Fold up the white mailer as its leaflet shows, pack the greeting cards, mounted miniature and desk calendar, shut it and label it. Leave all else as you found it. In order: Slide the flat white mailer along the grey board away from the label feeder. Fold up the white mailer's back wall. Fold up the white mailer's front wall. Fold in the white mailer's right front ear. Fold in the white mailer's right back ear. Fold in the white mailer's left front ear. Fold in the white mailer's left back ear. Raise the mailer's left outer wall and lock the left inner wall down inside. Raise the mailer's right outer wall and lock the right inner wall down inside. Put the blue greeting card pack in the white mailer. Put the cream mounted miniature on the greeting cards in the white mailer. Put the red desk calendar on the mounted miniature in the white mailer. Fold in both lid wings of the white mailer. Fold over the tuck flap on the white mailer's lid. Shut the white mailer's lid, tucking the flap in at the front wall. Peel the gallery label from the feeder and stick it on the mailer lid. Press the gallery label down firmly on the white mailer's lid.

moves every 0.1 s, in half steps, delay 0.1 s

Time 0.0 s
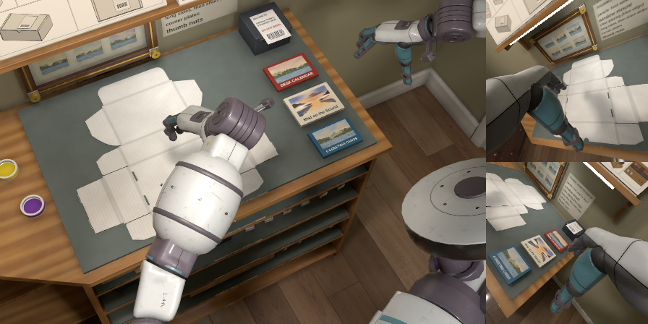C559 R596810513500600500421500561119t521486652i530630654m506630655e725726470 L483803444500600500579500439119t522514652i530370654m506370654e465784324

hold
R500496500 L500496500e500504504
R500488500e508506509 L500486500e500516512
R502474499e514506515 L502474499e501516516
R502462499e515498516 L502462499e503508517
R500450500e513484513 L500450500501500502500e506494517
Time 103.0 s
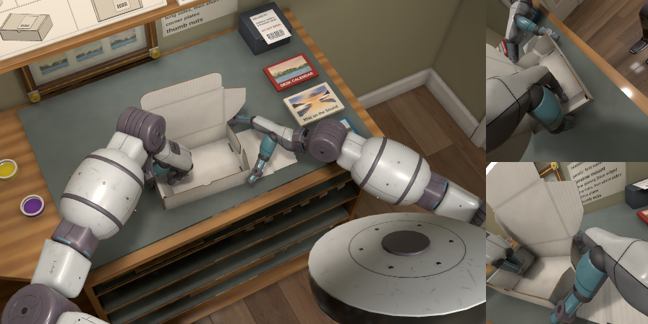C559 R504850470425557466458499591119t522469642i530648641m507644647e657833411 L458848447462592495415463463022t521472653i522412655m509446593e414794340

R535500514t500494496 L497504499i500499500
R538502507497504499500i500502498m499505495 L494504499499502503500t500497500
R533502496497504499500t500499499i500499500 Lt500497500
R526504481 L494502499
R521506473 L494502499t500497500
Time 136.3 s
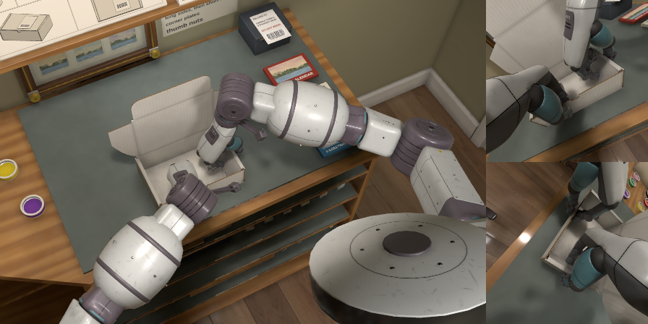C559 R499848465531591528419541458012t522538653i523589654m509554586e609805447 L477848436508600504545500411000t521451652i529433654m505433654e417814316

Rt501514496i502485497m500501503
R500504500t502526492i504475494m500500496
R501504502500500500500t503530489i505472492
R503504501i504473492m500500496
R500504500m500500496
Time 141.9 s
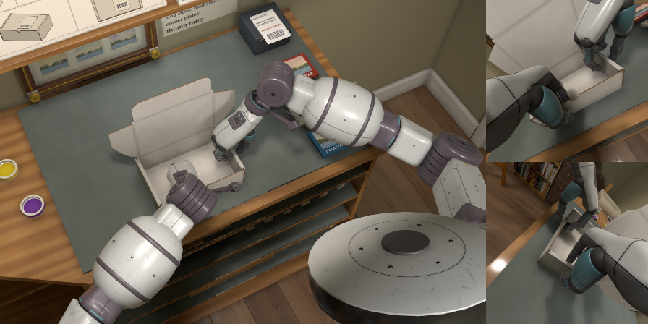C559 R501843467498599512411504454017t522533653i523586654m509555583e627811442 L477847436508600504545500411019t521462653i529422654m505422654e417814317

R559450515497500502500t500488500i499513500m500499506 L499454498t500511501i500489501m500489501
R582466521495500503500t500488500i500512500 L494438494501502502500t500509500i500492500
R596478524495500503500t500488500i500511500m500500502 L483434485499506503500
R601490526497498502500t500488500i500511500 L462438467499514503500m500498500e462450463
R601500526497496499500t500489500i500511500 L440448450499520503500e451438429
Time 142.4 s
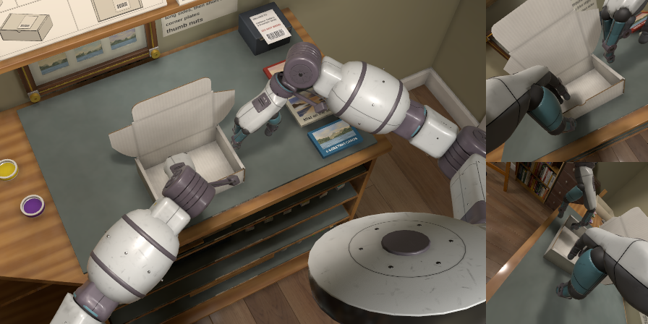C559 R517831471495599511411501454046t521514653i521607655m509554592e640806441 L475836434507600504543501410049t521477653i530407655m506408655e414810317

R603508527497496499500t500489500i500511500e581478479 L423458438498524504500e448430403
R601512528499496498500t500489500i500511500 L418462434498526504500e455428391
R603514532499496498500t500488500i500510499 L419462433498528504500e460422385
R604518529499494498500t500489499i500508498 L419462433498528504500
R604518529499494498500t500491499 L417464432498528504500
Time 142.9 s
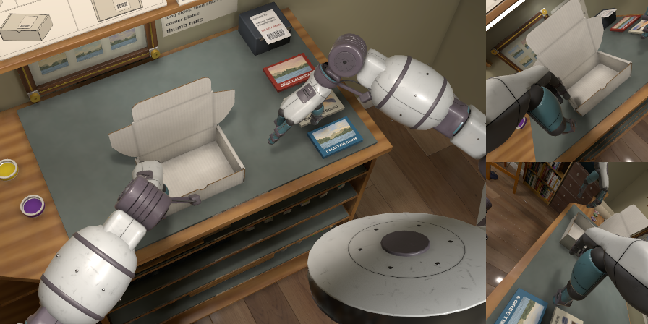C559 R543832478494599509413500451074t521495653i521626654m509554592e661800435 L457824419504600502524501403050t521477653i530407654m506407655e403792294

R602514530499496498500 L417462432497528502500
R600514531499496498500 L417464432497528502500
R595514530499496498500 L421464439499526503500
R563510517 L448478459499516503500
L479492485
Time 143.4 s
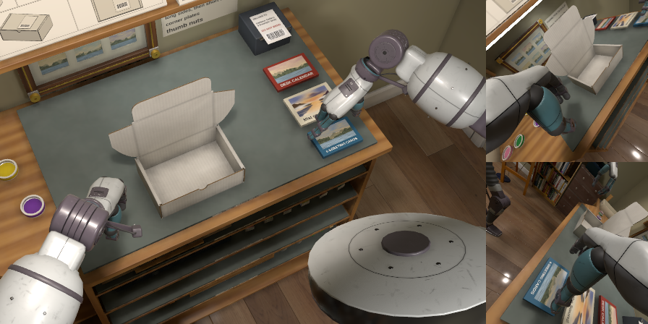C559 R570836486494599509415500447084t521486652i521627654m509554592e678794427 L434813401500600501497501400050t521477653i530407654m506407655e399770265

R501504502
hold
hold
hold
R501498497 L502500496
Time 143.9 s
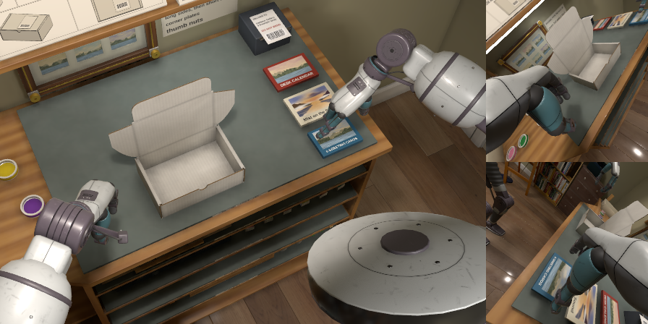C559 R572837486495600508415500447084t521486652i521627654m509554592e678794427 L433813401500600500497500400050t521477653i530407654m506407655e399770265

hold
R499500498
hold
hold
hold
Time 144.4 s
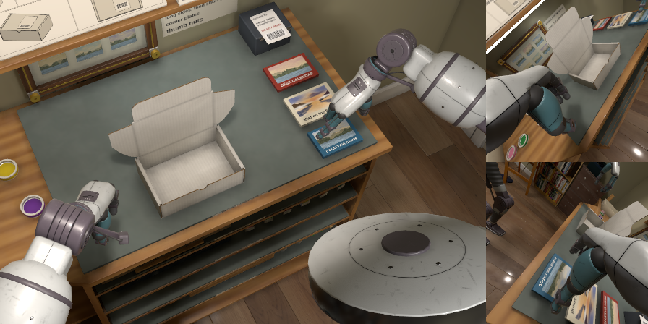C559 R572836486495599509415500447084t521486652i521627654m509554592e678794427 L434813400500600500497500400050t521477653i530407654m506407655e399770265

hold
Rt500496499i501508497m499502506
Rt500486494i503516493m498515527
Rt501477487i507527483m497556546
Rt502475482i507527480m498588535
Rt501483485m499582512
Rt499491490i502509490
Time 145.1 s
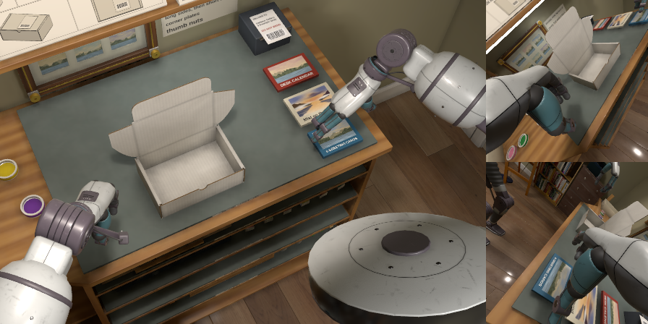C559 R572836486495599509415500447119t523461637i528654637m506624642e678794427 L434813400500600500497500400050t521477653i530407654m506407655e399770265

Rt498497495i501503496m500522492
Rm500511495
R498504501t500502501i501497503m500502501
R489518502501508502500t501505504i500494506m500494506
R482534502501514502500t501507508i500491509m500490509
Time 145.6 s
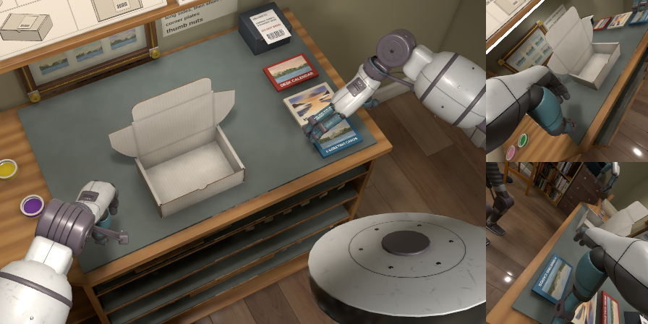C559 R571838486495599509414500448119t521458632i530657634m506656636e678795427 L434813400500600500497500400050t521477653i530407654m506407655e399770265

R484546501500512500500t500510509i500490509m500489509
R491548501t500512509i500489509m500490508e500510496
R497548499501502502500t500510507i500494505m500495504
R500542500t500505504i500499500m500501500
R502536499t500499499i500496501m500498500
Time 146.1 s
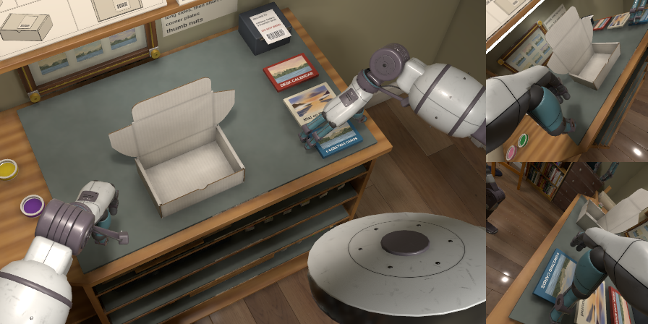C559 R569849486495599509412499453119t522473645i530645644m506645645e677798426 L434813400500600500497500400050t521477653i530407654m506407655e399770265

R500530500t500492495i500497502m500498501
R500518500t500496497i500498502
R500508500t500502501
R500500500
Rt500505503m500501500
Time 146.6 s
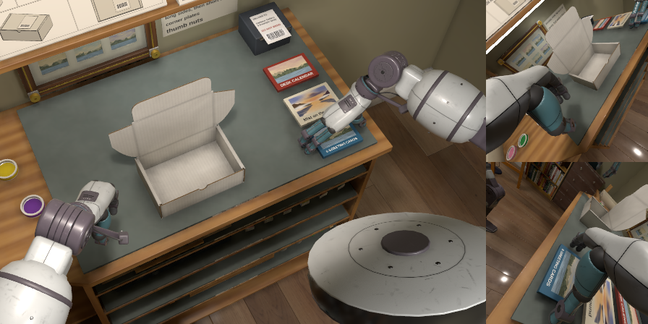C559 R569854486494599510412499453119t522471643i530642646m506643646e677800425 L433813400500600500497500400050t521477653i530407654m506407655e399770265

Rt500506502i500494503m500497502
Rt500502501i500497502m500498502
Rt500504503i500495504m500494504
Rt500506505i500494504m500493505
Rt500510506i500490506m500490506
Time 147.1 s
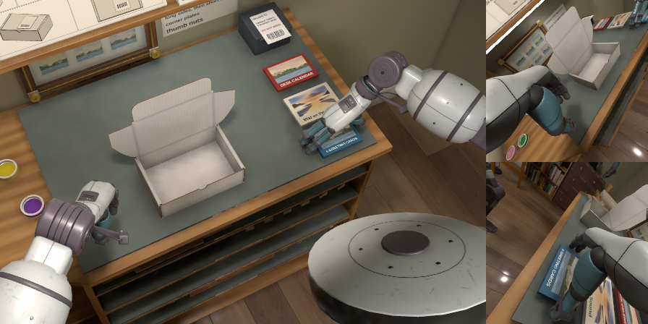C559 R569854486494599510412499453119t522476646i530638649m506639650e677800425 L434813400500600500497500400050t521477653i530407654m506407655e399770265

Rt500509505i500489505m500489504
Rt500503501i500499500m500499500
Rt500504500i500500499m500502498
Rt500509502i500498500m500502499
Rt500512503i500495501m500498500
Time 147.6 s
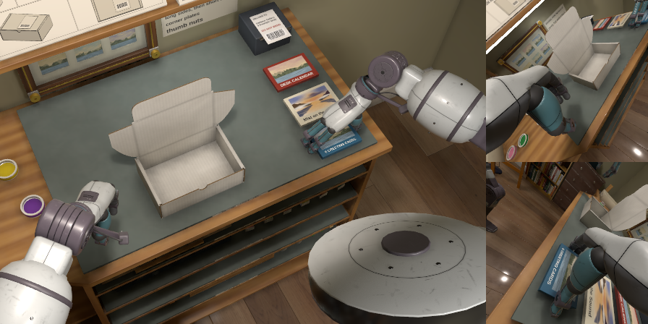C559 R569853486495599510412500453119t521482649i530630652m506632653e677800425 L434813400500600500497500400050t521477653i530407654m506407655e399770265

R500502500500500500500t500506502i500498501m500499500
Rt501504502
R497498499m500501500
R494476499
R492448498t500509504i500492503m500496502
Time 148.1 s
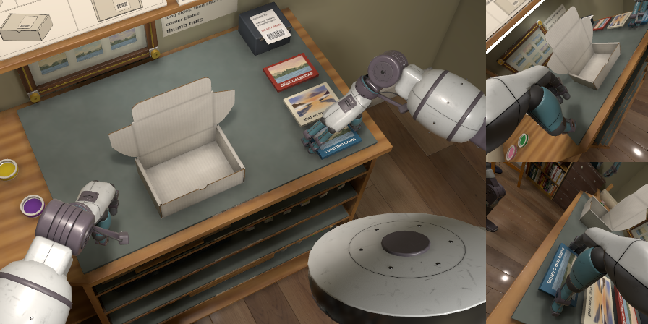C559 R569853486495599510412500453119t521484650i530631652m506631653e677799425 L434813400500600500497500400050t521477653i530407654m506407655e399770265

R481426496m500495502
R469418492t500509503i500493503m500493502
R457414492t500508502i500494502m500494501
R460426492t500498499i500501499m500498499
R478460495t500498499m500501499
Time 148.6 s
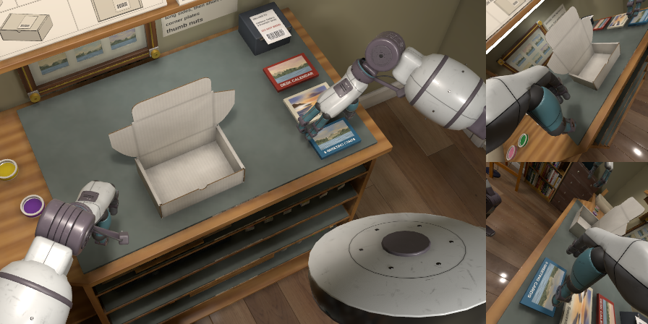C559 R560832484495599510412500453104t522497655i530620656m506623655e673796430 L433813400500600500497500400050t521477653i530407654m506407655e399770265

Rt500502500i500502499m500501500
Rt500497499i500506498
R506504501t500494499i500509498m500503500
R517514504t500489497i500513496m500506499
R529526505t500489496i500513495m500509497
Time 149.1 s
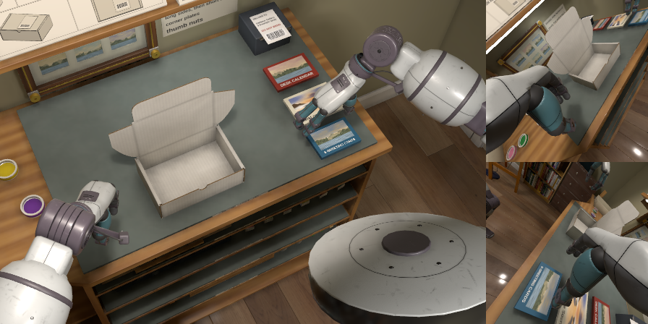C559 R561831484495599510412500453114t521491653i530624655m506626655e673796431 L434813400500600500497500400050t521477653i530407654m506407655e399770265

R536532505t500489495i500511495m500511496
R534534505t500489494i500511494m500511495
R524538504499500498500m500507496
R514542503t502496497
R506546501t500499499m500501499
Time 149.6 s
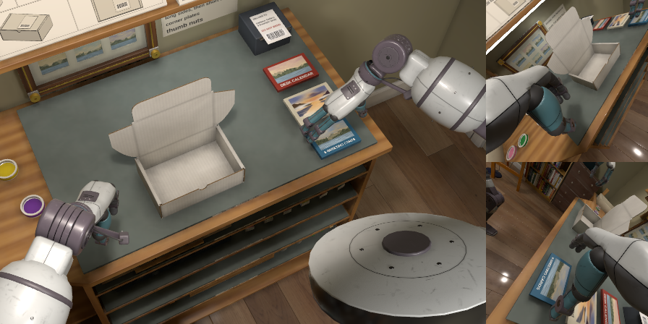C559 R568841485495599509412500453119t522476646i530641647m506641648e677796427 L434813400500600500497500400050t521477653i530407654m506407655e399770264

R500546500t499498499
R499544498t499500500
R500538500
R500536500
R500532500
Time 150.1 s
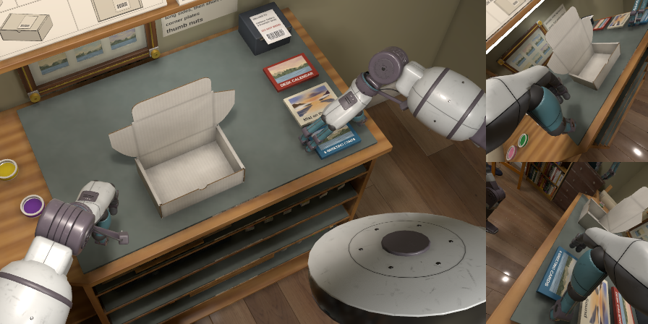C559 R568851486495599509412500453119t522475646i530641647m506641648e677800425 L434813400500600500497500400050t521477653i530407654m506407655e399770265

hold
R500504500
hold
hold
Rt500502501i500496502m500498501
Rt500506504i500492505m500494504
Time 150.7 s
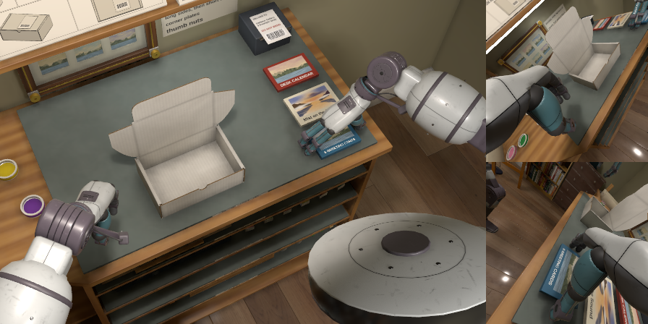C559 R568854485495599509412500453119t522476646i530641647m506641648e677801425 L434813400500600500497500400050t521477653i530407654m506407655e399770265

Rt500509506i500490506m500491506
Rt500511505i500489505m500489505
Rt500511504m500489503
Rt500501500i500499500m500495500
Rm500499500
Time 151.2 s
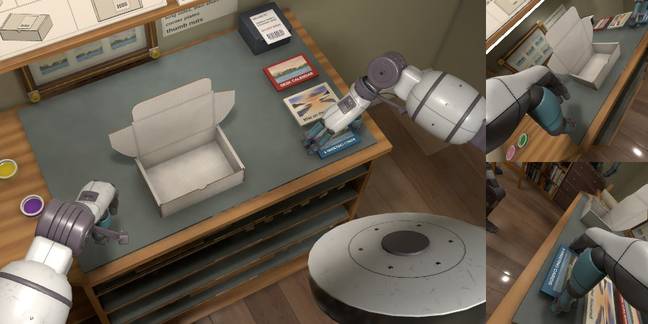C559 R568853485495599509412500453119t521484651i530630653m506628654e677801425 L434813400500600500497500400050t521477653i530407654m506407655e399770265

Rt500505501i500498501m500499500
Rt500510503i500495502m500497501
Rt500513504i500492503m500496501
Ri500491503
Rt500517505i500487504m500491501
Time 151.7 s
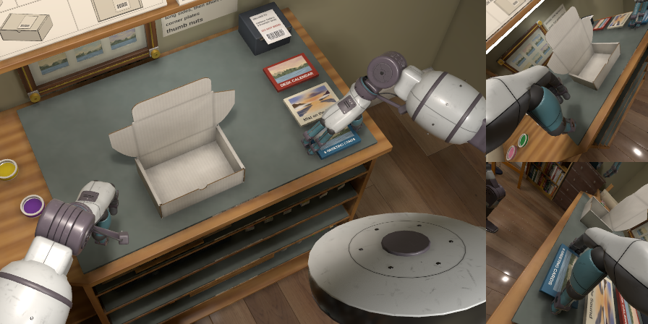C559 R568853485495599509412500453119t521485651i530631653m506628655e677801425 L434813400500600500497500400050t521477653i530407654m506407655e399770265

Rm500491500
Rm500492500
hold
hold
R501496502
R498470501
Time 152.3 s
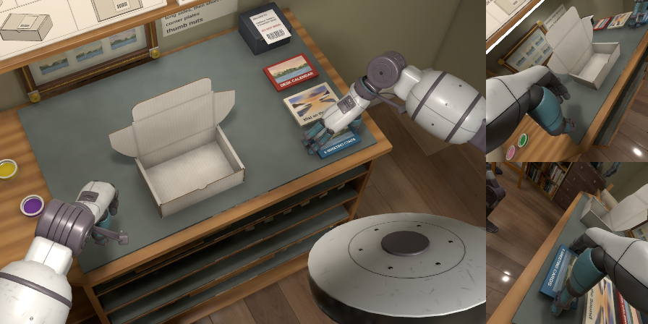C559 R568853485496599509412500453119t521483651i530629654m506626655e676801425 L433813400500600500497500400050t521477653i530407654m506407655e399770265

R493444500
R478422495e493476519
R464416492e483478525
R454410491t501519505i499491502m500494500
R455420493
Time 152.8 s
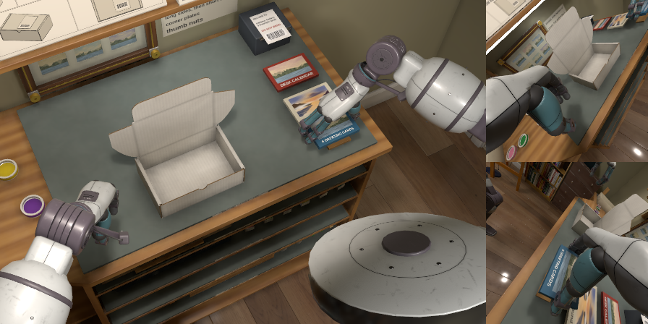C559 R562835484495599510412500453119t521483651i530629654m506626654e674796430 L434813400500600500497500400050t521477653i530407654m506407655e399770265

R473452496
hold
hold
hold
hold
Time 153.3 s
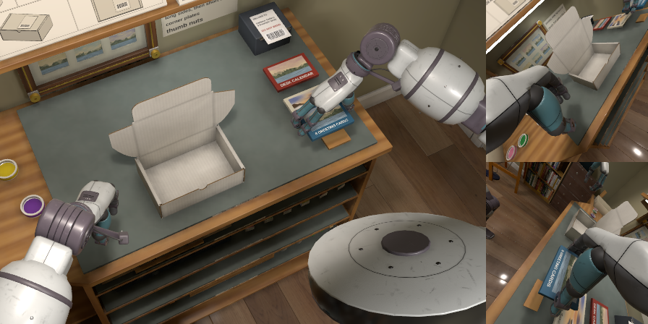C559 R559829484495599509412500453119t521482650i530628654m505625654e671796432 L434813400500600500497500400050t521477653i530407654m506407655e399770265

hold
R498500501
hold
hold
R459500484
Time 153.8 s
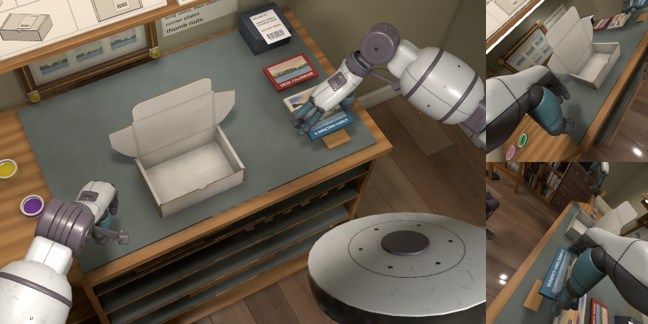C559 R559829484495599509412500453119t521482650i530628654m505625654e671796432 L434813400500600500497500400050t521477653i530407654m506407655e399770265

R419500469
R393500459
R394498460
R396500459e431520525
R399498460
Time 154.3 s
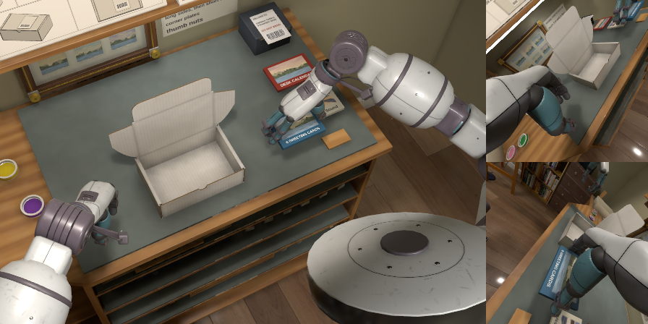C559 R537829476496600509412500453119t521482650i530628654m505625654e659801436 L433813400500600500497500400050t521477653i530407654m506407655e399770265

R401498459
R399500460
R397500461
R397498461
R398500458
